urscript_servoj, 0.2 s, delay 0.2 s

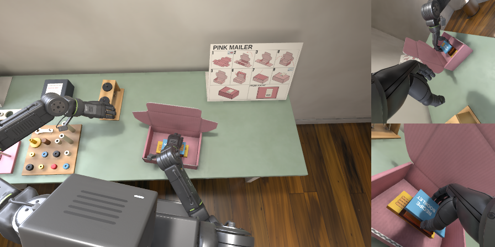R joints -1 0 -39 110 -25 -77 37, 416 -1 80, 4 -1 -100, 100 0 4, 52, tips 13 5 104, 18 70 105, 3 70 105, -11 70 102, -23 66 91. L joints 58 79 -72 113 106 -46 -70, 455 275 231, 31 0 -95, -9 100 -2, 50, tips 12 -8 105, 17 -71 105, 3 -71 106, -10 -71 102, -23 -72 92. Torso joints 895. Base. Camera 130 -102 1042, 39 6 -92, 14 -99 0
servoj([-0.0152, 0.0077, -0.6818, 1.9118, -0.4289, -1.3485, 0.6521]) # right
rq_move(89) # right
set_thumb([0.013, 0.005, 0.104]) # right
set_index([0.018, 0.070, 0.105]) # right
set_middle([0.003, 0.070, 0.105]) # right
set_ring([-0.011, 0.070, 0.102]) # right
set_little([-0.023, 0.066, 0.091]) # right
servoj([1.0132, 1.3731, -1.2529, 1.9670, 1.8566, -0.7947, -1.2228]) # left
rq_move(97) # left
set_thumb([0.012, -0.008, 0.105]) # left
set_index([0.017, -0.071, 0.105]) # left
set_middle([0.003, -0.071, 0.106]) # left
set_ring([-0.010, -0.071, 0.102]) # left
set_little([-0.023, -0.072, 0.092]) # left
set_torso([0.895])
set_base([0.000, 0.000, 0.0000])

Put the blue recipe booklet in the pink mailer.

servoj([0.0013, 0.0328, -0.6977, 1.8384, -0.4022, -1.3041, 0.7070]) # right
rq_move(135) # right
set_thumb([0.012, 0.028, 0.102]) # right
set_index([0.017, 0.057, 0.103]) # right
set_middle([0.003, 0.063, 0.104]) # right
set_ring([-0.011, 0.066, 0.102]) # right
set_little([-0.023, 0.065, 0.091]) # right
servoj([1.0125, 1.3740, -1.2528, 1.9664, 1.8584, -0.7945, -1.2249]) # left
rq_move(96) # left
set_thumb([0.012, -0.009, 0.104]) # left
set_middle([0.003, -0.071, 0.105]) # left
